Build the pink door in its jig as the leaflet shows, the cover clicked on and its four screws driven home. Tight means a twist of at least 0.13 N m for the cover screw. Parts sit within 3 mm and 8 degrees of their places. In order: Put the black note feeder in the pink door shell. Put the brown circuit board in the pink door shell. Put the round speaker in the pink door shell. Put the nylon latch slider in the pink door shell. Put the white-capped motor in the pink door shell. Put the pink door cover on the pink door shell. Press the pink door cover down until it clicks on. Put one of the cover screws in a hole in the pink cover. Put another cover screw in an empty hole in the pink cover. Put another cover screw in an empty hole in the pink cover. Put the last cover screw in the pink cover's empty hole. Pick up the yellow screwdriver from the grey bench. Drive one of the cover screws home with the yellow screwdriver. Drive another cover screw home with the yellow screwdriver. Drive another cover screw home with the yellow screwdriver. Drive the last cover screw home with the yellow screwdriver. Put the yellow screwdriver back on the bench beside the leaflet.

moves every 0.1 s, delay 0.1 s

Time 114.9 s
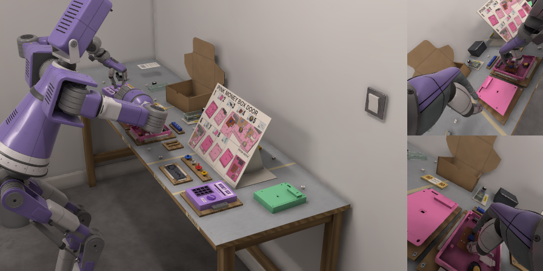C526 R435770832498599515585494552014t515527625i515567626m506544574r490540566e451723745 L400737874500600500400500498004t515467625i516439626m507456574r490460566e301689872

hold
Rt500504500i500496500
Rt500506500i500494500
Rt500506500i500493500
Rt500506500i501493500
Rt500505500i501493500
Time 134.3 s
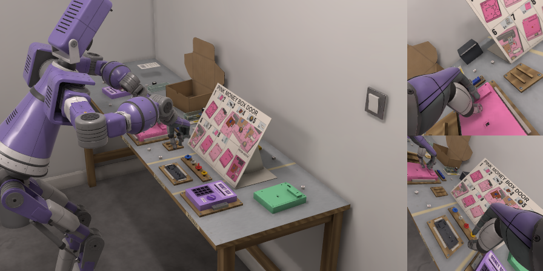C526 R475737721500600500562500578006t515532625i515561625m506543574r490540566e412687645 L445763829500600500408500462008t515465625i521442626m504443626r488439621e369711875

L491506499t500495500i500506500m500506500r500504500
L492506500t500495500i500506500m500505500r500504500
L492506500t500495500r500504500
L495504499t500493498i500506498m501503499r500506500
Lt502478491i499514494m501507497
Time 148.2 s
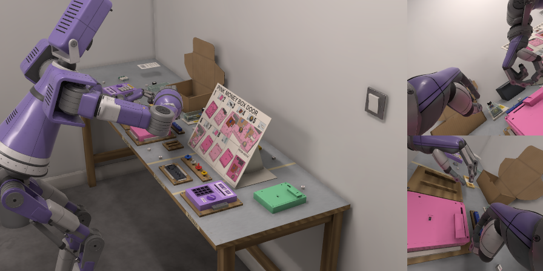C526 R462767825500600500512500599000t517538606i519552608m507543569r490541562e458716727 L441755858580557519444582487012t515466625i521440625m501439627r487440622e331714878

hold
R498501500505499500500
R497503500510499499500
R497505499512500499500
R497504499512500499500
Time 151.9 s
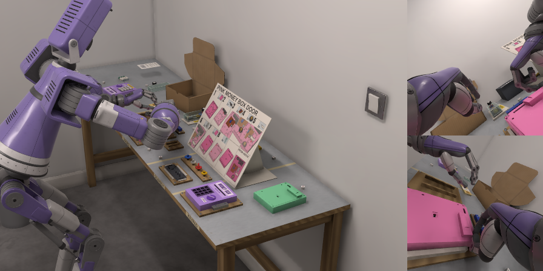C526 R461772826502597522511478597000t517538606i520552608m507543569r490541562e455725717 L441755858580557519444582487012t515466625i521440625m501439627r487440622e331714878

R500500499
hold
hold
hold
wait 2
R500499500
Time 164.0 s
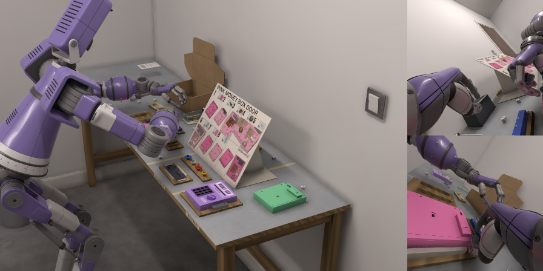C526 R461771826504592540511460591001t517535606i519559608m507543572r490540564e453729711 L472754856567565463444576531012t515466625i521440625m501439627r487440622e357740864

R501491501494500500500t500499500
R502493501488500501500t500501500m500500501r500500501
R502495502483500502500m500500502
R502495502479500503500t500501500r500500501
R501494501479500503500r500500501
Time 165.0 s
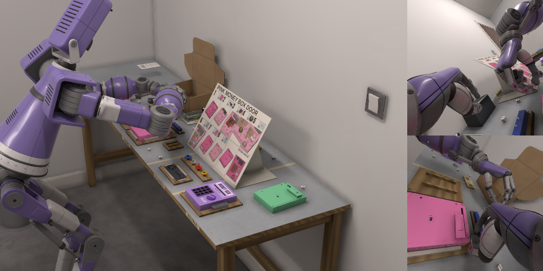C526 R462766825499600500512500599001t518535607i519559608m507543574r490540566e458716726 L472754856567565463444576531012t515466625i521440625m501439627r487440622e357740864

hold
L495500499500494502500
L490500498500487503500
R499500500500498500500 L487499496500486503500
R499501500500496500500 L488499496500487503500
R500501501500495500500 L490500496500488503500
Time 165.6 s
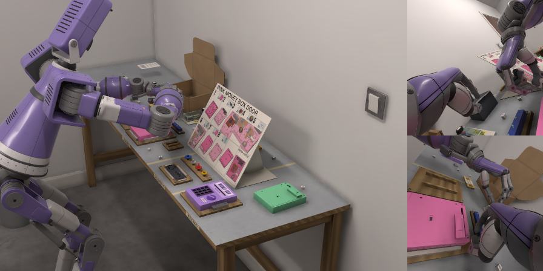C526 R462766825500600500510500600001t518535607i519559608m507543574r490540566e458716726 L468753855569567475436574521012t515466625i521440625m501439627r487440622e346736868

R500501501500495500500 L491500495500488503500
R499501501500496500500 L492498494499489502500
R500501500500497500500 L491498497499490502500
R499501500500497500500 L491500499499490503500
R499501500500496500500 L491501500500490503500
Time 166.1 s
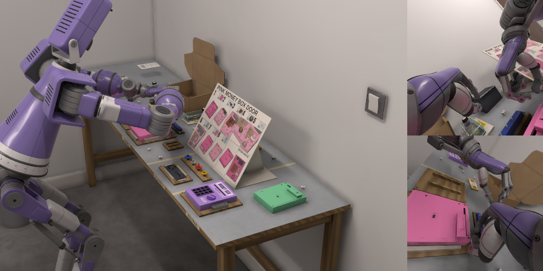C526 R462767825499600500502500600001t518535607i519559608m507543574r490540566e458716727 L463753854570570489430571507012t515466625i521440625m501439627r487440622e343716879

R499501501500496500500 L491502499500490503500
R500501501500496500500 L492502498500491503500
R500501500500496500500 L491501497500489504500
R499501500500493500500 L486499495500481505500
R498502501500490500500 L480499493500474507500
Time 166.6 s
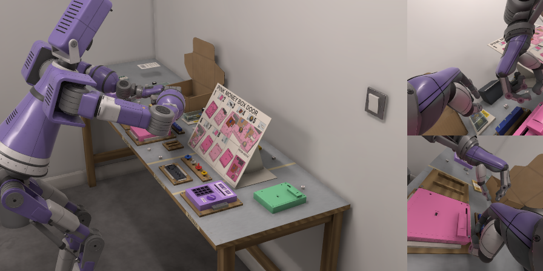C526 R462768825499600500494500600001t518535607i519559608m507543574r490540566e458716728 L459753854567574502426567491012t515466625i521440625m501439627r487440622e344711880

R498503501500489500500e500498505 L478500493500472508500
R499503501500490500500 L480501494500474507500
R500502501500490500500 L485501495500480506500
R498502501500489500500 L491500496500487504500
R498502501500489500500 L496499498501494502500
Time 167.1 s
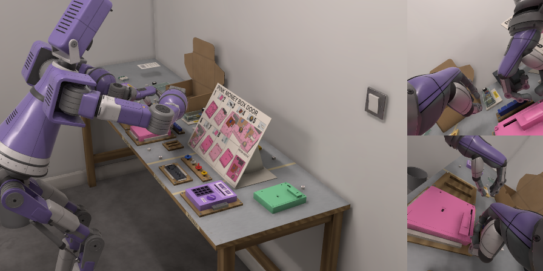C526 R461769826500600500477500597001t518535607i519559608m507543574r490540566e458716730 L448754852552581527428558461012t515466625i521440625m501439627r487440622e350714879

R499503501500490500500
R498503500500490500500
R498502500500492500500
R500501500500495500500
hold
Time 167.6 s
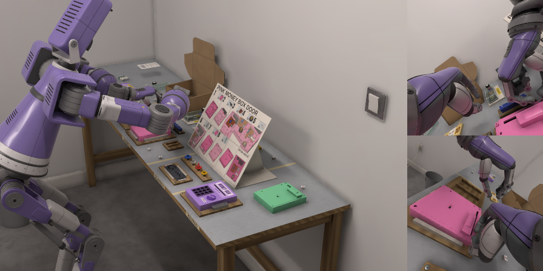C526 R460770826500600500459500591001t518535607i519559608m507543574r490540566e457717734 L447754851549582530430557458012t515466625i521440625m501439627r487440622e352715878

R500500500
hold
R500501500
R501503500
R501505500
hold
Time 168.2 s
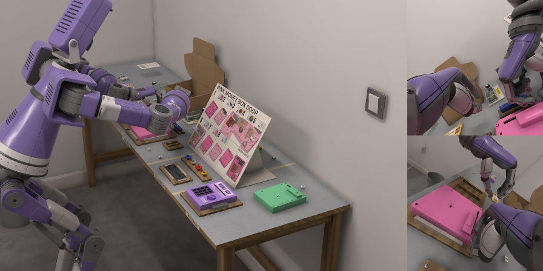C526 R461771826500600500458500591001t518535607i519559608m507543574r490540566e456718734 L447754851549582530430557458012t515466625i521440625m501439627r487440622e352715878

hold
hold
R500501500
R501503501
hold
hold
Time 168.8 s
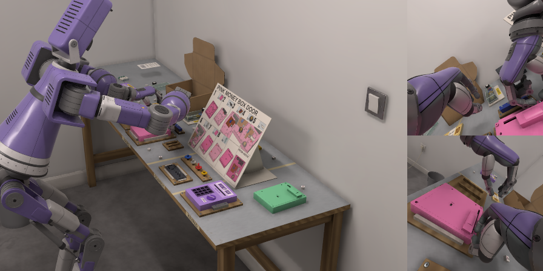C526 R461772826500600500458500591001t518535607i519559608m507543574r490540566e456718735 L447754851549582530430557458012t515466625i521440625m501439627r487440622e352715878

Ri499500500
hold
hold
R500501499
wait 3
Rt500504500i501495500
hold
Ri501495500
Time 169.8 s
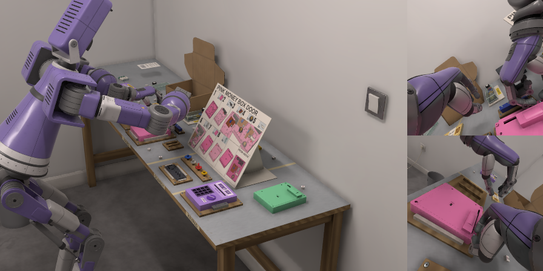C526 R461772826500600500458500591000t518536607i518558608m507543574r490540566e456719734 L447754851549582530430557458012t515466625i521440625m501439627r487440622e352715878

Rt500502500i500495500
Rt500503500
Rt500504499i500499500
Rt500501498i500498498m500500499r500500499
Rm500500498r500500498
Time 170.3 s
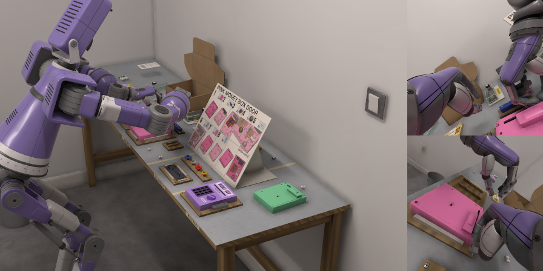C526 R461772826500600500458500591000t517540607i519553608m507543574r490540566e456719734 L447754851549582530430557458012t515466625i521440625m501439627r487440622e352715878

Rm500500497r500500497
Ri500498499m500500497r500500497
R500500499m500500497
R500499499
R500498499
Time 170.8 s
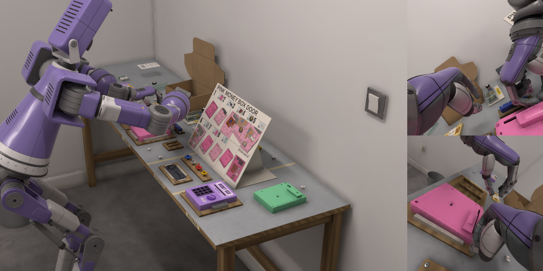C526 R461772826500600500458500591000t517539606i519553607m507544570r490540562e456719734 L447754851549582530430557458012t515466625i521440625m501439627r487440622e352715878

R500498500r500501499
R500497501
R500496501
R500496500
R500497500
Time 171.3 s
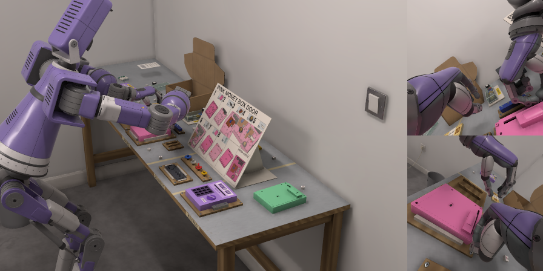C526 R461771826500600500458500591000t517539606i519552607m507544569r490541561e456718734 L447754851549582530430557458012t515466625i521440625m501439627r487440622e352715878

R500498500
hold
R500499500
hold
hold
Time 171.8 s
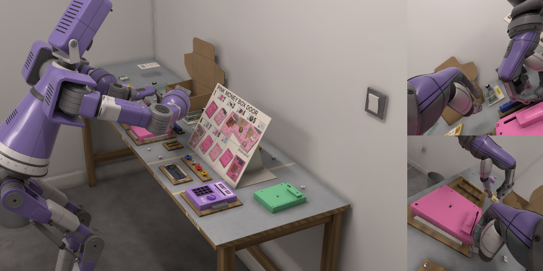C526 R461770826500600500458500591000t517539606i519552607m507544569r490541561e456718734 L447754851549582530430557458012t515466625i521440625m501439627r487440622e352715878

hold
R501500499507500503500
R501500499515500506500
R502501498518501508500
R502501498518500509500
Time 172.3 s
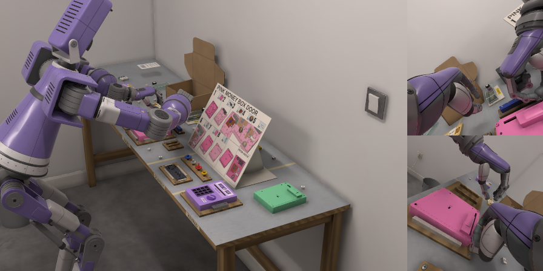C526 R461770826494599514459485590000t517539606i519552607m507544569r490541561e456721730 L447754851549582530430557458012t515466625i521440625m501439627r487440622e352715878

R502501498518500509500e491522484
R502501499516500507500
R502501499511500505500
hold
hold
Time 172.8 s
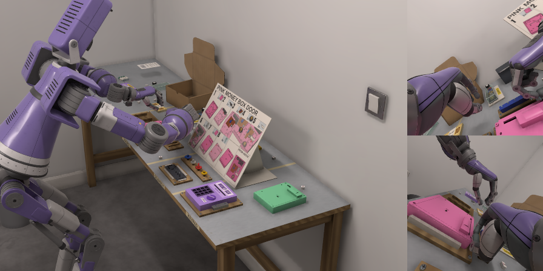C526 R461770827482590539462457582000t517539606i519552607m507544569r490541561e451732723 L447754851549582530430557458012t515466625i521440625m501439627r487440622e352715878

hold
hold
L505500501500506497500
L511499503500513495500
L516499505500520493500e481488505
L520498506500526491500e480488505
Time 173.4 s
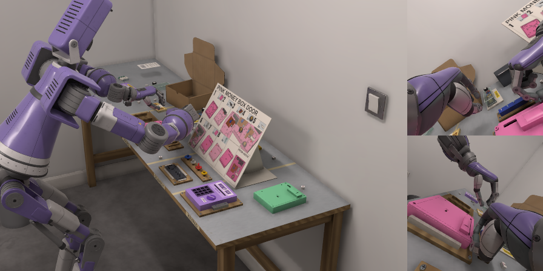C526 R461770827482591538462458582000t517539606i519552607m507544569r490541561e451732723 L451753852556579524428561467012t515466625i521440625m501439627r487440622e347713880

L522498506500529489500e484493503
L522498507500528490500e490504499
L515499505500521493500
L507501503500512497500
L505500501499508497500
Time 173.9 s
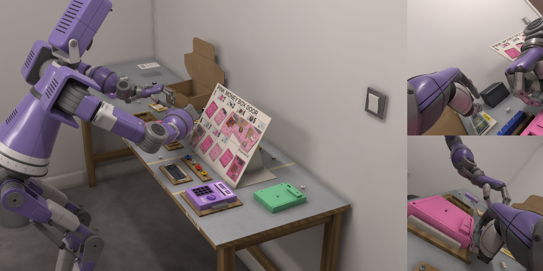C526 R461770827482591538462458582000t517539606i519552607m507544569r490541561e451732723 L461752854572569496430572498012t515466625i521440625m501439627r487440622e343714879

L506499501499507497500e498516495
L507498497500508497500e498523492
L509495493500509496500e497537485
L506500502500505498500e494548476
L505504509501502500500e497549471
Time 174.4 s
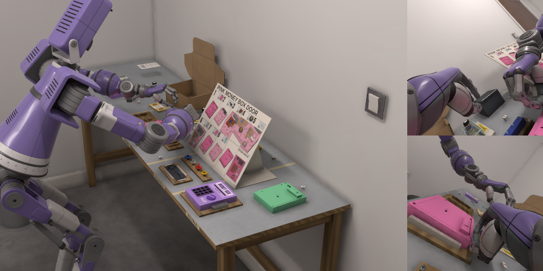C526 R461770827482591538462458582000t517539606i519552607m507544569r490541561e451732723 L465751852574566484435575508012t515466625i521440625m501439627r487440622e341729873

L504501508501504499500e502546468
L509501507500511496500e518545464
L516500508500520493500e539533467
L518497505500522491500
L514495503500517493500
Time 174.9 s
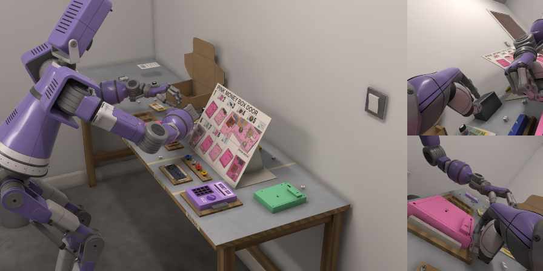C526 R461770827482591538462458582000t517539606i519552607m507544569r490541561e451732723 L469753855573563472440578518012t515466625i521440625m501439627r487440622e349747859

L507498502501509496500
hold
L500500500500501500500
hold
hold
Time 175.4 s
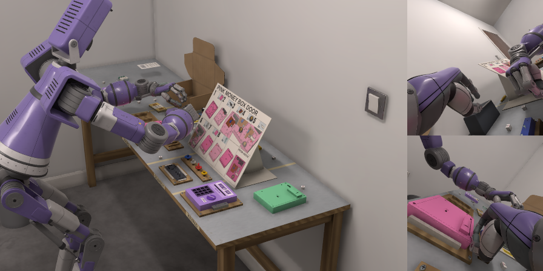C526 R461770827482591538462458582000t517539606i519552607m507544569r490541561e451732723 L472751856572557461450582528012t515466625i521440625m501439627r487440622e360747856

R499501501
R498501501
R499502501
R500502500
hold
